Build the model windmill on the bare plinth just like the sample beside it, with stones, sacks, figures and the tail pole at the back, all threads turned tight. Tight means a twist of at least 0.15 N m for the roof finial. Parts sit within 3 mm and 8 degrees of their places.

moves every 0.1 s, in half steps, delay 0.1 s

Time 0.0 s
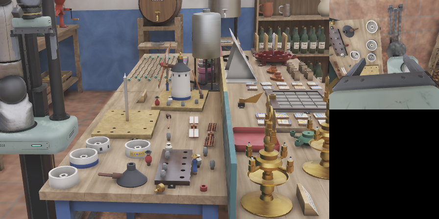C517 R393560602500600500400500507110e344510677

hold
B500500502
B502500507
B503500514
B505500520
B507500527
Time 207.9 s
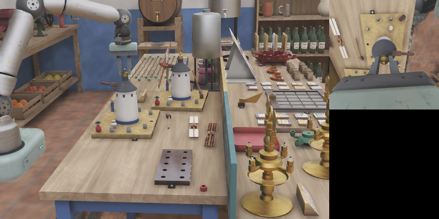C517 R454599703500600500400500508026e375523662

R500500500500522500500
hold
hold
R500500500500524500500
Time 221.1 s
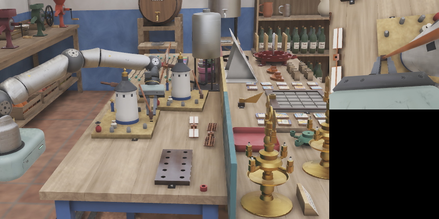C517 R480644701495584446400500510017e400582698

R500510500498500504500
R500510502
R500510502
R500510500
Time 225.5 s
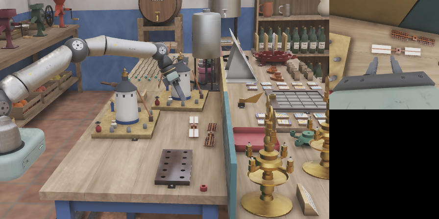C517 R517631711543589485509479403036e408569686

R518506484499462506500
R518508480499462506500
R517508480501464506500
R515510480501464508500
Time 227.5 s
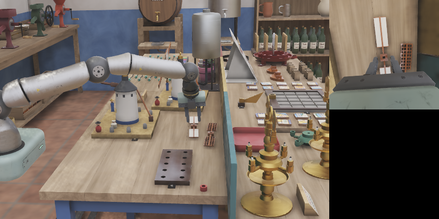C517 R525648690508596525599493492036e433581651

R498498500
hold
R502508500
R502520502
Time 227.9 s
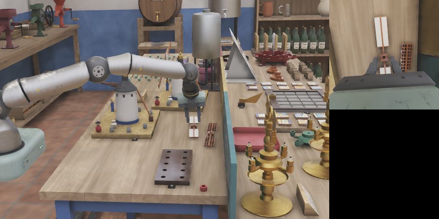C517 R525649690509596525599493493036e434582651

R502528502500498500500
R502526502
R500518502
R500508502
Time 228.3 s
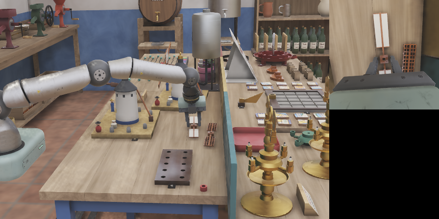C517 R526654690508596525600493493036e434585651

hold
hold
R500500500500500500464
hold
hold
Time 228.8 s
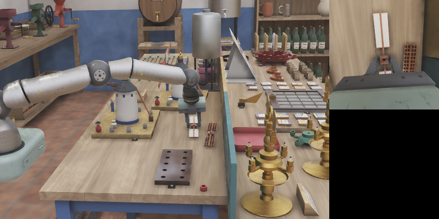C517 R525654691508596526600493493025e434585651

hold
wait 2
R498464500497498496500
R494428499493496489500e472424513
R482404502494494485500e458394515
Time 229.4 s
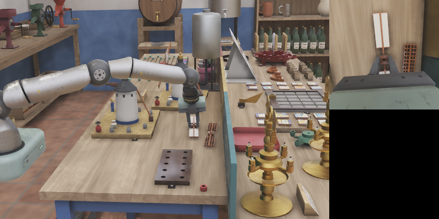C517 R525652691509596525599492494023e434582652

R473402503492492485500e448390512
R466396502492492485500e442394509
R461398503492492485500
R455400505491494487500
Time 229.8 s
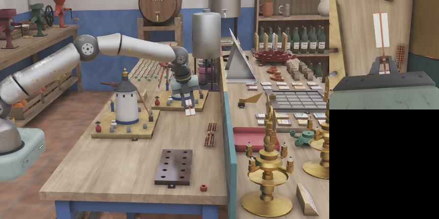C517 R520630691520596520598480500023e423559654

R451402504491494487500
R447404506491492487500
R445408506491492487500
R441412507492494485500
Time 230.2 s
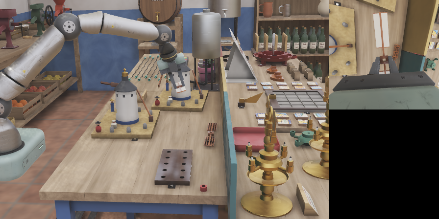C517 R509608692529594516595469507023e407540654

R435414508492494485500
R428418510492492485500
R426422509492492485500
R422426509492492485500
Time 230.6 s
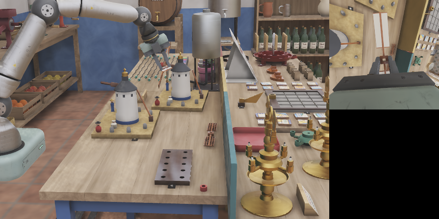C517 R495589694540591512590459514023e389525652

R418432510490492485500
R412440512490492483500
R408446511490490483500
R406454511490490481500
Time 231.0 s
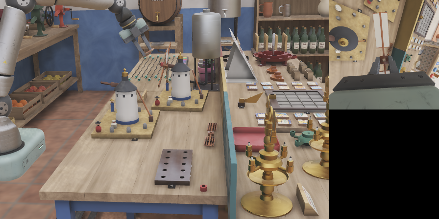C517 R477574696550586509583449523023e370516645

R402464512488490480500
R398476514488490480500
R398488514488490478500
R398502514488490478500
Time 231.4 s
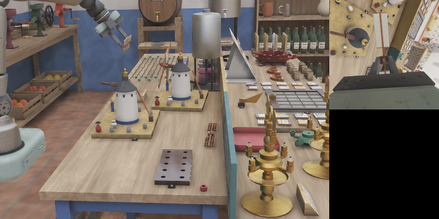C517 R452566699564577506570438535023e350510630

R400514514486490478500
R404532513487488476500
R410546513487488476500
R418560512487488476500
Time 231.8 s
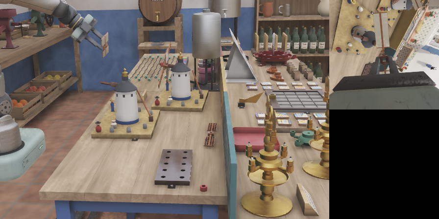C517 R433569702575566506557431545023e344510622

R430572512487488476500
R443584509487488476500
R457592509487488476500
R475598507487488474500
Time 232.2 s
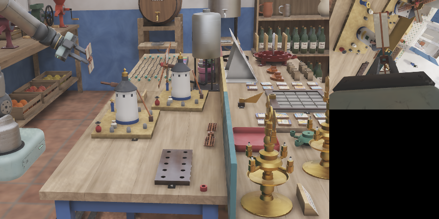C517 R416587704587549508536427558023e345510628

R496598503487488474500
R518582502489488476500e535518599
R530558500490490481500
R520530498493494487500
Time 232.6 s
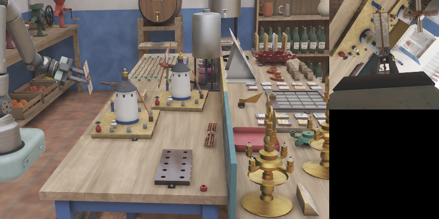C517 R416605705593535511519428567023e351512644

hold
hold
hold
hold
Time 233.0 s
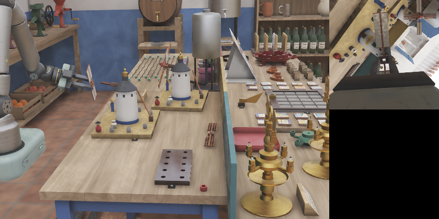C517 R418609705595530513513429569023e353514651

hold
R509496505
R519492508
R523492509498502500500
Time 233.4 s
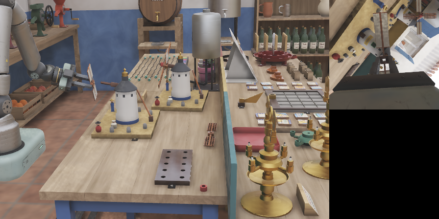C517 R420608706595530513513429569023e353514651

R523494507
R522498503
R518500498
hold
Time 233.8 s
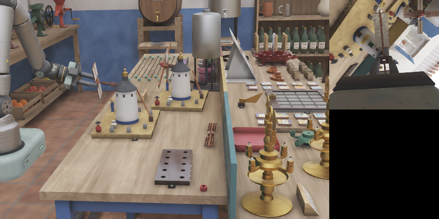C517 R425607707595530512514430570023e355514651

R502502500
hold
R500500500
hold
R500500500502500502500
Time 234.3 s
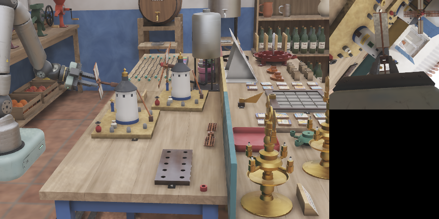C517 R425607707595530512514430570023e355514651

hold
R504500500
R508502499
R510502497
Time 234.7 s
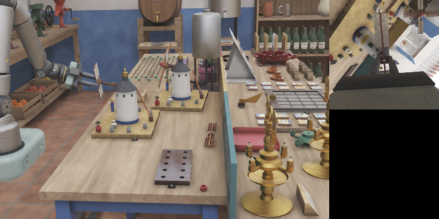C517 R426607707594531512514429569023e355514651

R510502499
R510502499
R512502499
R510500499
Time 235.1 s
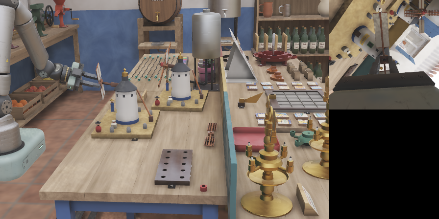C517 R428608706594531512514429569023e356515651

R510502499
R510502499
R512502499
R510502497
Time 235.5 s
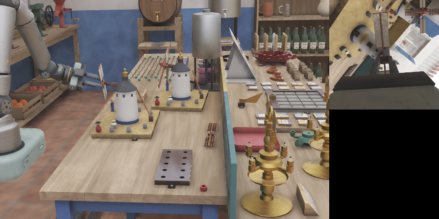C517 R430608706594531512514429569023e357515652

R510502497
R510502499
R510502499
R510502499
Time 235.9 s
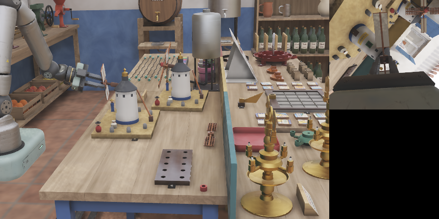C517 R433608706594531512514429569023e358515652

R510502499
R510502499
R510502497
R510502497
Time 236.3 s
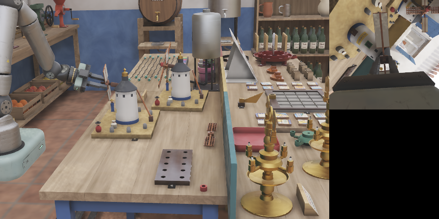C517 R435609706594531512514429569023e359515653

R510502499
R510502499500502500500
R510502499
R506500499
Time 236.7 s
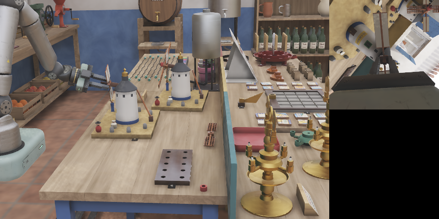C517 R437609705594531512515429569023e360516654

hold
hold
R500500500500500500500
hold
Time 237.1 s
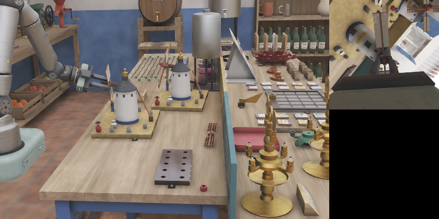C517 R437609705594531512515429569023e360516653

hold
hold
R502500500500500500513
hold
hold
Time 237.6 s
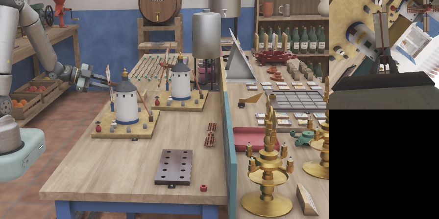C517 R437609705594531512515429569029e360516653

hold
R488496499
R461486493
R439468487502502502500
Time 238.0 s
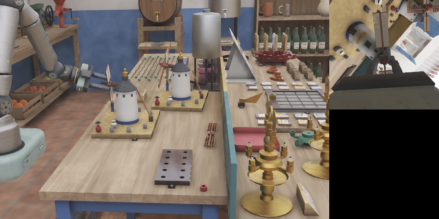C517 R437609705594531512515429569036e360516653

R434446480507506511500
R445428473512510520500
R470420468513512526500
R502418468513514530500
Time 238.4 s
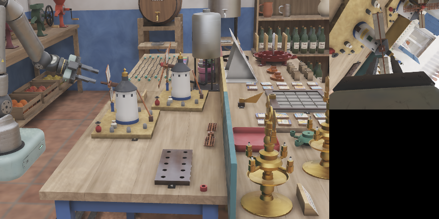C517 R424598701592537510523427565036e349511636

R530424467512518532500
R552432466510518531500
R572444466509518529500
R583456464509518525500
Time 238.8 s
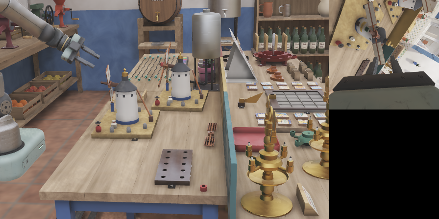C517 R429581694582557503547430554036e342510619

R591470464511518525500
R595480465513518524500
R597490467514516520500
R595496467516514520500
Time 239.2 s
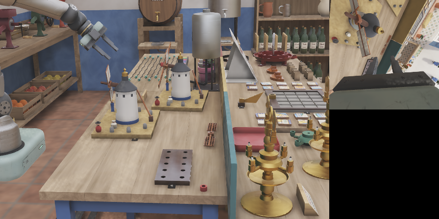C517 R448574686569572498567437540036e347510624

R597504465518512518500
R597510465518512516500
R595516465520510517500
R595520465522510517500
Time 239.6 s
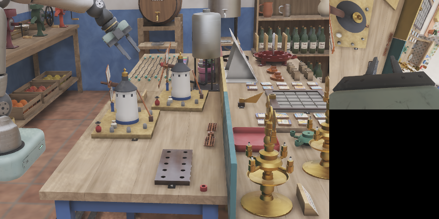C517 R470574678558581502579444525036e358511634

R593524465524508517500e580524538
R591530464524508517500
R589534462524508515500
R586538458524506515500
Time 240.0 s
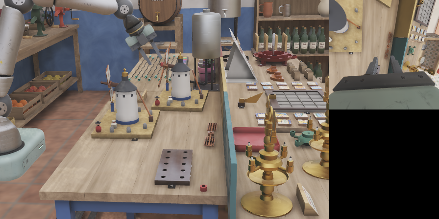C517 R490580670547587513587452511036e375517642

R582540457524506515500
R582544457522506517500
R578550455522506517500
R574554452522506515500
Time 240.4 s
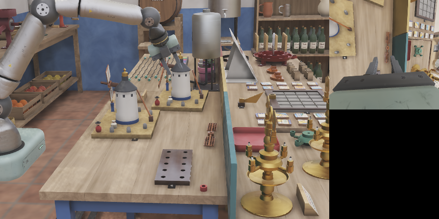C517 R509589661537589526593462499036e397527640

R569556448520506515500
R565558447518506516500
R561562445518506516500
R555564444516506514500
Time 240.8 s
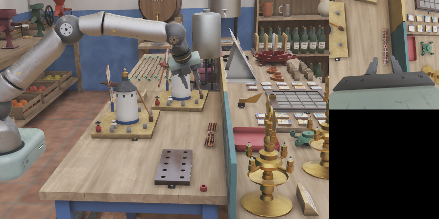C517 R524601650527588538596475489036e418544631

R549564443515504512500
R541564444511504511500
R530560447
R521550456502502500500
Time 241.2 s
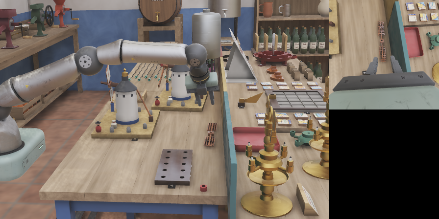C517 R536617636518586547598488484036e436577617

R511526475
R505510491500500500500
hold
hold
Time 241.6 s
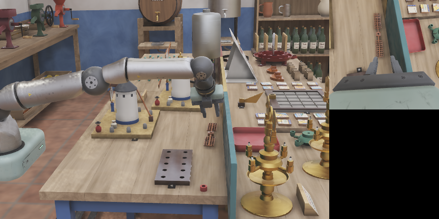C517 R538622631519586547598488483036e438585614

B500501500
B500509500
B500523500
B500538500
